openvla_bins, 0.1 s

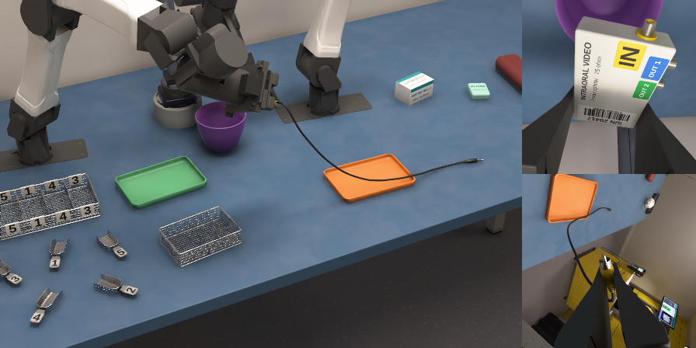R 17 -119 1455, 81 19 56, 17 -98 9, 10. L -96 -199 1688, -25 62 74, -93 7 -37, 60. Camera 1792, -1 -81 -59

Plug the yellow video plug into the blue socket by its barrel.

128 128 130 128 127 132 0 129 129 126 125 128 125 170
